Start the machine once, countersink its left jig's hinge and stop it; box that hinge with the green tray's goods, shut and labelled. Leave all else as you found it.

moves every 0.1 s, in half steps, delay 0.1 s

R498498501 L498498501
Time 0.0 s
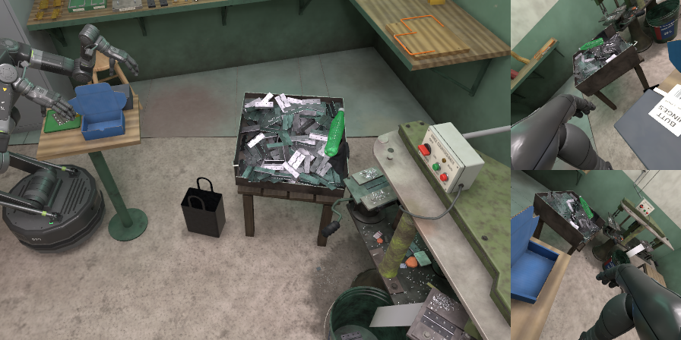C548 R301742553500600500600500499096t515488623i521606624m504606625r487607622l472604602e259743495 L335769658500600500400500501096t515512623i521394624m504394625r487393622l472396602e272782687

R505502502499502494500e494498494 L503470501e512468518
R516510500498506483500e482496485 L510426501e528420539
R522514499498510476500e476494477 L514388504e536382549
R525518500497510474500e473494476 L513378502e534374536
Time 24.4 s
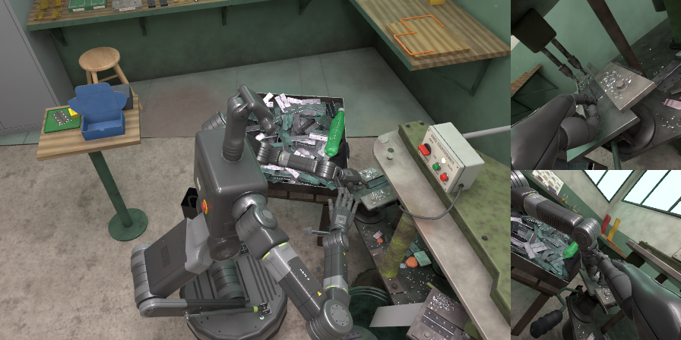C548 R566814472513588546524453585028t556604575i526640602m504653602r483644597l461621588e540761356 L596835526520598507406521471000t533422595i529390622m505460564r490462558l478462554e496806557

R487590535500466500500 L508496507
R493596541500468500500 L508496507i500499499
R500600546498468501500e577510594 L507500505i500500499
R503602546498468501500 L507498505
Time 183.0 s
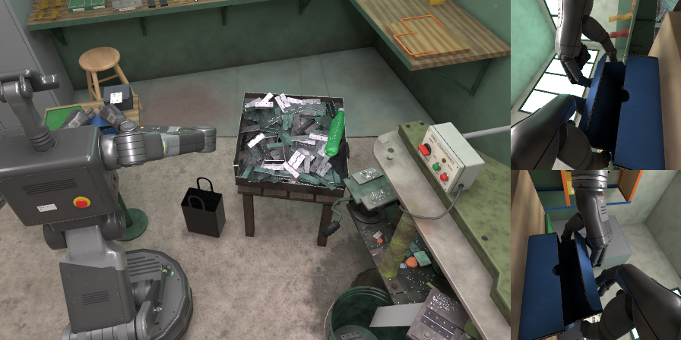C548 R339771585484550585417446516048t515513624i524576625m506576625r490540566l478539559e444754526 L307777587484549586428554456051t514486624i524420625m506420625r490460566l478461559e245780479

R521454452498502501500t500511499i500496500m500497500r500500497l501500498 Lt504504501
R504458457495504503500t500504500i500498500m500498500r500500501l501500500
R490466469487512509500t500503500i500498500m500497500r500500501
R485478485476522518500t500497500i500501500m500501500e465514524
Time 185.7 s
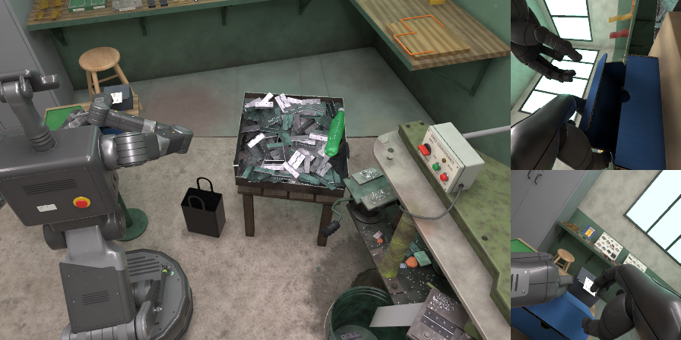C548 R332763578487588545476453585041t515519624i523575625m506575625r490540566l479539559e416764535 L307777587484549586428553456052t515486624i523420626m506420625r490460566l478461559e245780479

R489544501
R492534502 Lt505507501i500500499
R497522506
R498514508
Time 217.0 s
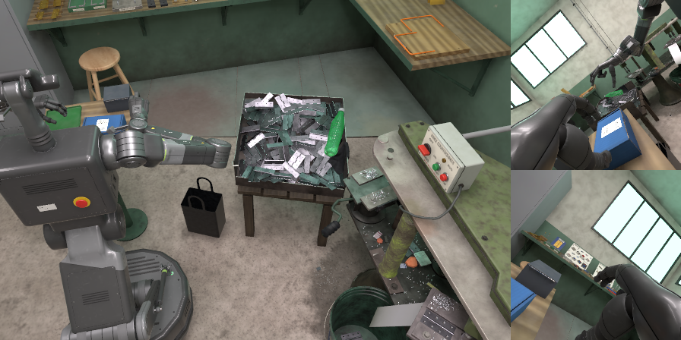C548 R369760578487571569487430570089t515495624i524599625m506598625r490541566l479539559e455757509 L286763574557582508419557490052t515487624i524419625m506420625r490460566l479461560e223746497

hold
hold
hold
hold
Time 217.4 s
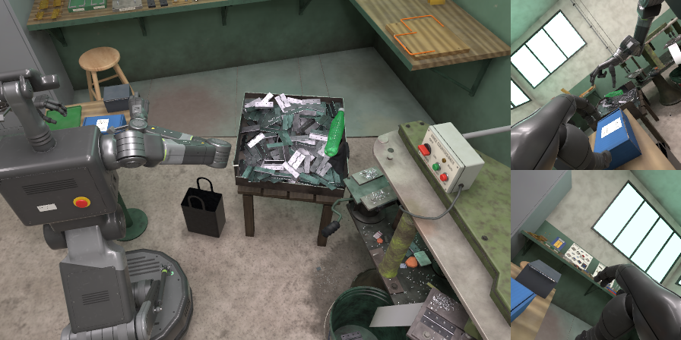C548 R369760578487571569487430570089t515495624i524599625m506598625r490541566l479539559e455757509 L286763574557582508419557490052t515487624i524419625m506420625r490460566l479461560e223746497

done
